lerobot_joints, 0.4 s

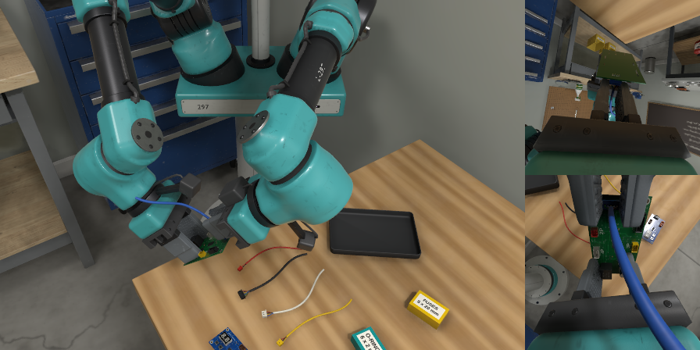R joints -5 49 77 29 42 -99, 752 -112 927, 23 64 -74, 97 -19 14, 36. L joints -17 68 36 28 85 85, 766 -64 995, -25 -68 -69, 94 -35 0, 13. Camera 1224 0 1528, -73 0 -69, 0 100 0
{"right_j1.pos": -5.0, "right_j2.pos": 49.3, "right_j3.pos": 76.7, "right_j4.pos": 29.1, "right_j5.pos": 41.5, "right_j6.pos": -99.5, "right_grip.pos": 38, "left_j1.pos": -17.0, "left_j2.pos": 67.6, "left_j3.pos": 36.3, "left_j4.pos": 27.5, "left_j5.pos": 84.6, "left_j6.pos": 84.6, "left_grip.pos": 14}

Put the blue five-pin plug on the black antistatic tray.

{"right_j1.pos": -5.4, "right_j2.pos": 49.4, "right_j3.pos": 76.8, "right_j4.pos": 27.9, "right_j5.pos": 41.3, "right_j6.pos": -98.2, "right_grip.pos": 27, "left_j1.pos": -18.7, "left_j2.pos": 66.8, "left_j3.pos": 36.7, "left_j4.pos": 25.6, "left_j5.pos": 84.0, "left_j6.pos": 86.6, "left_grip.pos": 0}
